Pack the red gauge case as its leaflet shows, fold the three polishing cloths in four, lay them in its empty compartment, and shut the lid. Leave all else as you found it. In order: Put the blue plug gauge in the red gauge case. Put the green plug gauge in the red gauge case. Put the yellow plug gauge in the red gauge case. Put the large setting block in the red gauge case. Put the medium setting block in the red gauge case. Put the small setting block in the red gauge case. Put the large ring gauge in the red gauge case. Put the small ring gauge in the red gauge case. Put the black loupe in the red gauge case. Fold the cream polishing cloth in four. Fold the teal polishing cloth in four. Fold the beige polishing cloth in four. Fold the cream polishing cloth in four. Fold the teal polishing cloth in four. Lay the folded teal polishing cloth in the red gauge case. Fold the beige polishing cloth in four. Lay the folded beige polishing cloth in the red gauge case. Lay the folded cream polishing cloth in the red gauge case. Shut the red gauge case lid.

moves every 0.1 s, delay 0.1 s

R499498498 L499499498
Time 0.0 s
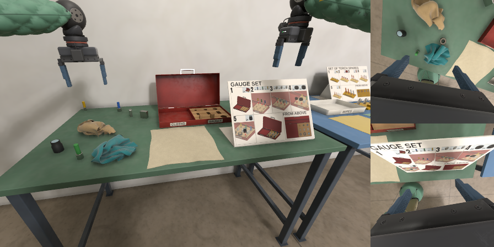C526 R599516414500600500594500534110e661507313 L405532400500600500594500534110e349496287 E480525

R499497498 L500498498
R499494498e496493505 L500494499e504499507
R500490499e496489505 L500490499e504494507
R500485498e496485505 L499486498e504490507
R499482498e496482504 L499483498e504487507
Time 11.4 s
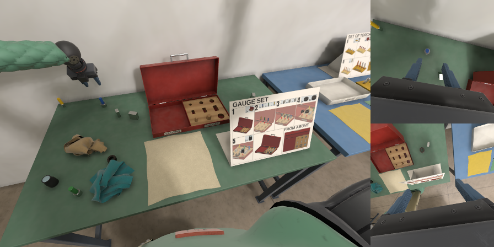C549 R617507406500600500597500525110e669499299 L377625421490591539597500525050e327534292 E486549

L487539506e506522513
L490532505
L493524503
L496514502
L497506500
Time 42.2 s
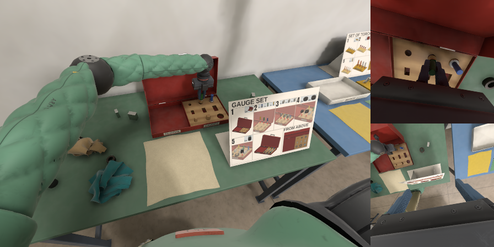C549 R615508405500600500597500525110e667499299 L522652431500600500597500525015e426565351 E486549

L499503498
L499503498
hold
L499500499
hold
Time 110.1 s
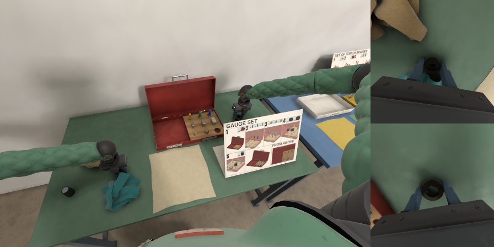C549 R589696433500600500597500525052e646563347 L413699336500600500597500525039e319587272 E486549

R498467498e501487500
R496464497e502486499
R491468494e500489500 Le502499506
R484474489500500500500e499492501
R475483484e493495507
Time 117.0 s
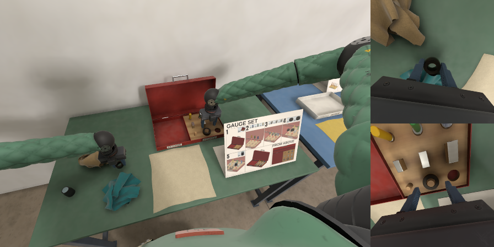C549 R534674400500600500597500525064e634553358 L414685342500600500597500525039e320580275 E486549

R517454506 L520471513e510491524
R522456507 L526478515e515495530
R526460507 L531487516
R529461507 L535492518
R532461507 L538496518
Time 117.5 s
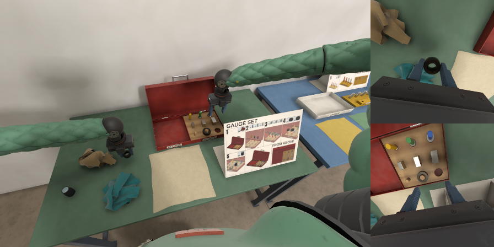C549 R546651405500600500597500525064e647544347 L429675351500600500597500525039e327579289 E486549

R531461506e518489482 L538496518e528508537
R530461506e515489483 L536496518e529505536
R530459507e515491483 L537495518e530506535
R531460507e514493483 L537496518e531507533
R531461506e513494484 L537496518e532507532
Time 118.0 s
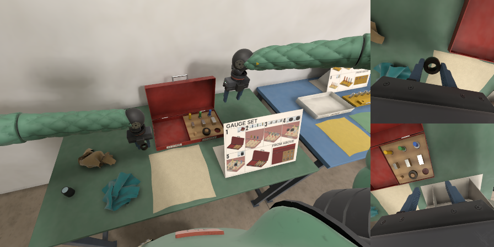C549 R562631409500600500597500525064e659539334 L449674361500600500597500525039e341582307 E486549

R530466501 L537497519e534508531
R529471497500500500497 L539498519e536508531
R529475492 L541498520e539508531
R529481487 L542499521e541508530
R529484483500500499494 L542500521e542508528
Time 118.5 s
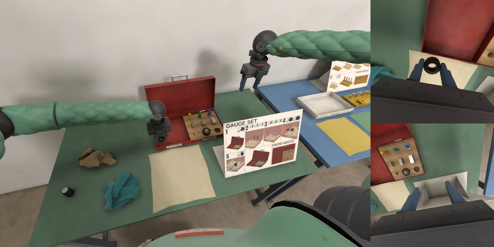C549 R579617407500600500597500525061e669539319 L470674373500600500597500525039e359585322 E486549

R529485482500500499494 L543500521e544509527
R529486481 L543500521e545509525
R528487481 L542500521e546509523
R528487481 L543500522e548508522
R527488483500500500496 L541501521e547508519
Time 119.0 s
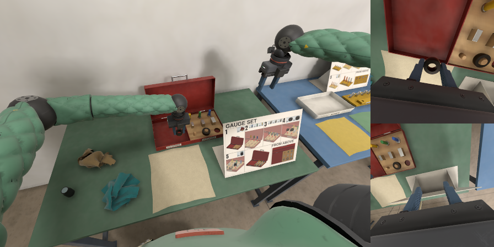C549 R594610398500600500597499525055e678545302 L493675385500600500597501525039e381588335 E486549

R523489485 L538505518e545509516
R517491487 L533508514e542510513
R510494491 L526512510e537513509
R504495495 L519514506e530513505
L512515503e524513503
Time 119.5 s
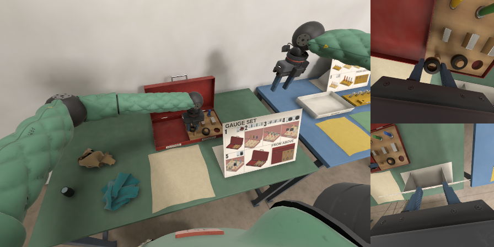C549 R603607393500600500597500525051e681550293 L510681393500600500597500525039e399593341 E486549

L506511501e517510502
L502507500
L501502499
R500498498 L500500498
hold
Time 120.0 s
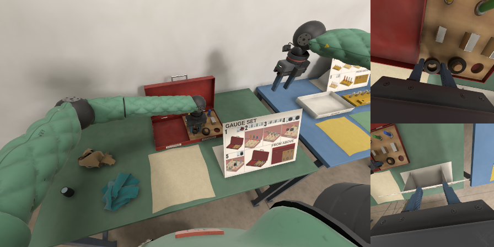C549 R603607392500600500597500525051e682550293 L512685393500600500597500525039e402595340 E486549

hold
hold
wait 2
R498498498 L499497499
R497498498
hold
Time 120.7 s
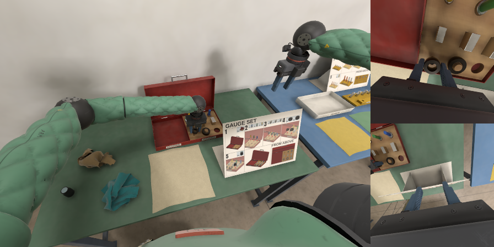C549 R602607392500600500597500525051e682550293 L512685393500600500597500525039e402595341 E486549

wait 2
L499499499
L499500499
L499502498
L499503498
L499504499
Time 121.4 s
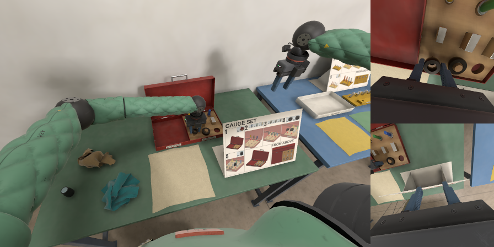C549 R602607392500600500597500525051e682550293 L512686393500600500597500525039e402596340 E486549

L499504499
L499504499
L499504499
L499503499
L499501499
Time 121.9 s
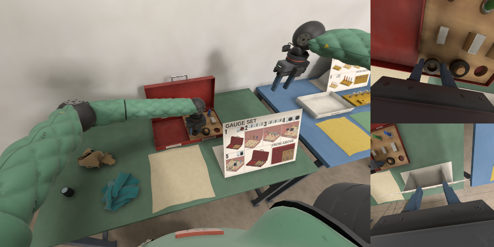C549 R602607392500600500597500525051e682550293 L512689393500600500597500525039e402598340 E486549

hold
hold
L499499498
L499501498
L499503499
L499504499
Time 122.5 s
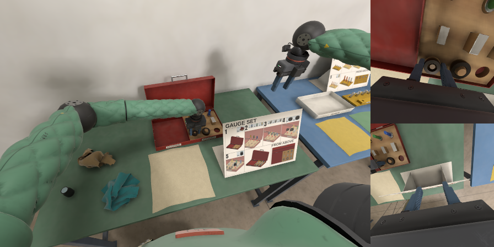C549 R602607392500600500597500525051e682550293 L512691393500600500597500525039e403599340 E486549

L499503499
L499502498
hold
hold
hold
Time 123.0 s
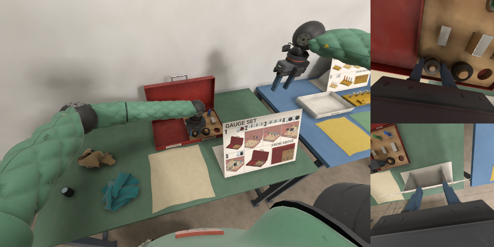C549 R602607392500600500597500525051e682550293 L512693393500600500597500525039e403599339 E486549

L499499499500500500512
hold
hold
hold
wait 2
L500493498
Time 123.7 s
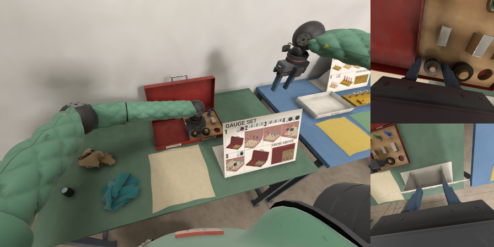C549 R602607392500600500597500525051e682550293 L512693393500600500597500525051e403600339 E486549

L500488498e505494503
L498480498
L496474497
L490471493
L483471488
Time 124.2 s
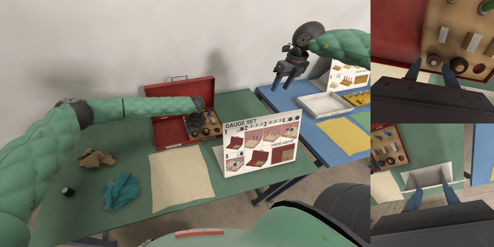C549 R602607392500600500597500525051e681550293 L510683392500600500597500525051e399594340 E486549

L473475483e475487496
L467479478e470488493
L463483475e466491489
L460485473e463491486
L458487474e462493483
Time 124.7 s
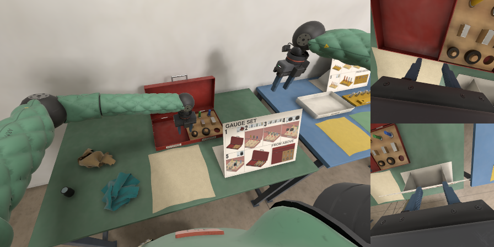C549 R603607392500600500597500525051e682550293 L493672381500600500597500525051e379587334 E486549

L457490474e462494481
L456494474e463495479
L457496475e465496478
L456498476e465496476
L455500476e465496474
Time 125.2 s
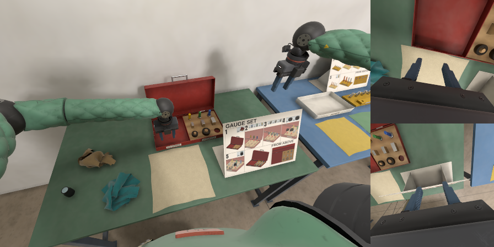C549 R603607393500600500597500525051e682550293 L470669368500600500597500525051e356583321 E486549

L455500476e465496472
L454500476e466496470
L454500476e467495469
L455499476e469494468
L456500477e470493467
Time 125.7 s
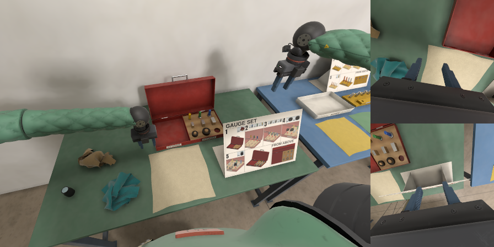C549 R603607393500600500597500525051e683550293 L446670356500600500597500525051e336579303 E486549

L456500477500500500503
L455500476
L454500476
L456500476e476491462
L456500476e477489461
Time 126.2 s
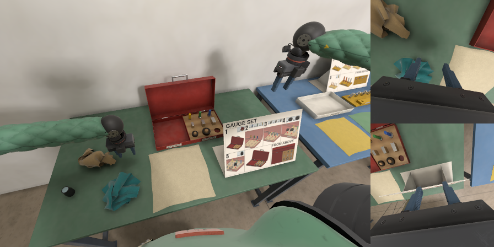C549 R604607393500600500597500525051e683550294 L422671344500600500597500525054e320575280 E486549

R500498499 L455499476e479491459
L456500477e480491458
L455500476
L454500476
L455501476
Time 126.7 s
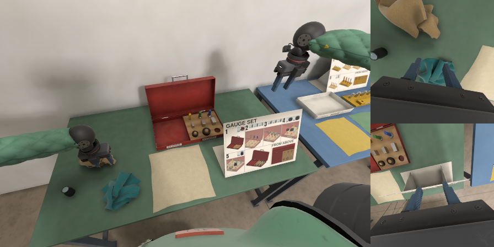C549 R604607393500600500597500525051e683550294 L398671332500600500597500525054e309570255 E486549

L454500476
L455500476e491490458
L455500476e492488458
L457502477
L459505478
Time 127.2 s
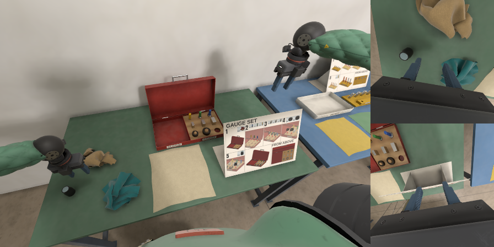C549 R604607394500600500597500525051e683550294 L375671320500600500597500525054e304564229 E486549

L465509481
L470514483
L477516486
L483516489
L490512493
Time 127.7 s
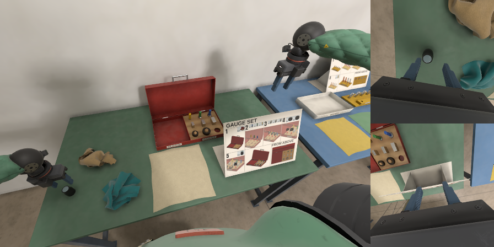C549 R604607394500600500597499525051e683550295 L360679312500600500597500524054e303564216 E486549

L494508495
L497503497500500500500
hold
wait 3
L500499500
L501499500
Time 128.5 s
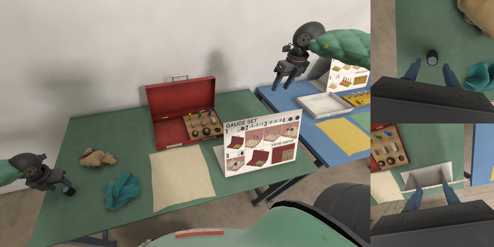C549 R604607394500600500597500525051e683550295 L358681311500600500597500525054e303564216 E486549

hold
hold
hold
L500502499
L500505498
L500508498
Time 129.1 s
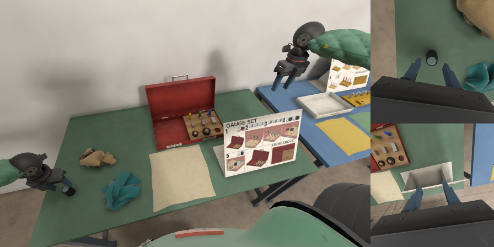C549 R604607394500600500597499525051e683550295 L359682311500600500597500525054e303564216 E486549

L500512499500500500497
L500516499e500503514
L499518498
L499517498
L500514498
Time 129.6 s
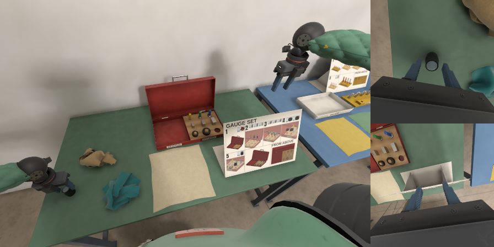C549 R604607394500600500597499525051e683550295 L359691311500600500597500525051e304567221 E486549

L500509498
L500506498
hold
hold
hold
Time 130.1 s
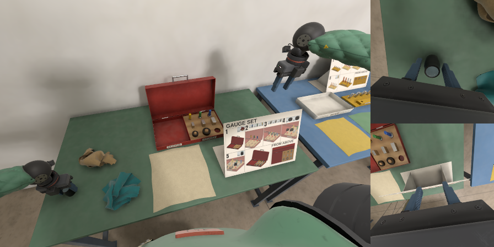C549 R604607394500600500597500525051e683550295 L359695311500600500597500525051e304568222 E486549

L500499499500500500496
hold
hold
L500499499500500500496
hold
L499499499500500500496
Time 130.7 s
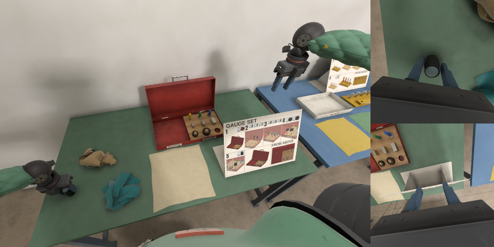C549 R604607394500600500597499525051e683550295 L359695311500600500597500525044e304568222 E486549

hold
L500499499500500500496
hold
L500499499501500500496
hold
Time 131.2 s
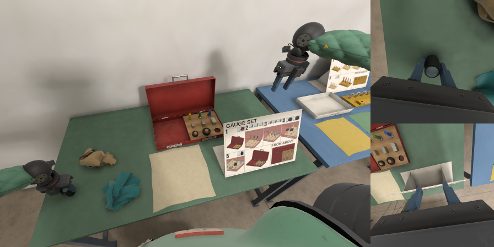C549 R604607394500600500597500525051e683550295 L359695311500600500597500525037e304568222 E486549

L500499499500500500496
hold
hold
hold
L500494499
L501488499
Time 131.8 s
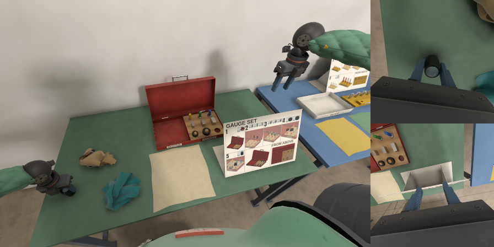C549 R604607394500600500597500525051e683550295 L359695311500600500597500525036e304568222 E486549

L502480499
L503473500
L504467501
L507464503
L513469507
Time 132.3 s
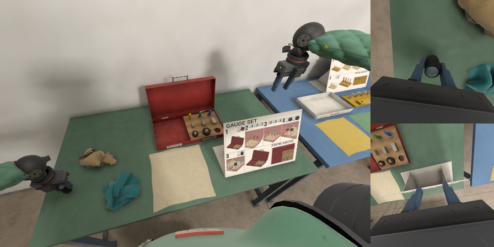C549 R604607394500600500597499525051e683550295 L360682311500600500597500525036e303564216 E486549

L521476511e500497520
L530485516
L536491521
L541497523
L543499523
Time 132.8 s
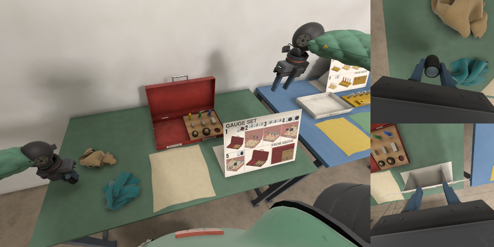C549 R604607394500600500597499525051e683550295 L375673320500600500597500525036e304566232 E486549

L544499524e510509557
L543499524
L543498524
L544499524
L543500524e521512555
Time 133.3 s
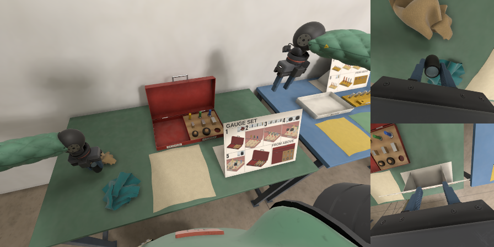C549 R604607394500600500597500525051e683550294 L399672333500600500597500525036e311571259 E486549

L543500524e522510553
L543499525e525509553
L543499525
L543498525
L542499524
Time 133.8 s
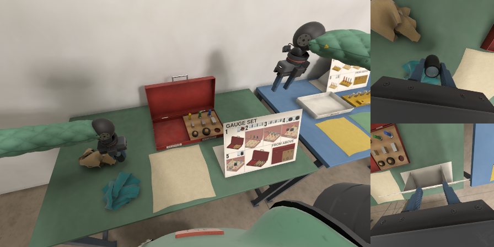C549 R604607393500600500597500525051e683550294 L422673347500600499597500525036e323577285 E486549

L544499524e533509547
L543499524e534507545
L544498525e537508544
L542499524e538510540
L542499524e539510538
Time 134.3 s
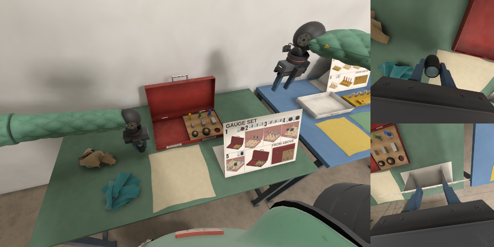C549 R604607393500600500597500525051e683550293 L446673361500600500597500525036e340581307 E486549

L541499523e540509536
L543498524e542509535
L543498524e543508533
L542499524e543509530
L542499523e544509528
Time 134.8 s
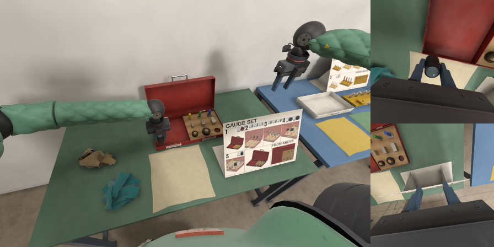C549 R603607393500600500597500525051e682550293 L469673374500600499597500524036e361584324 E486549

L543499523e547508528
L543499522e546507525
L545499520e549508524
L546499518e550508522
L547499517e552508520
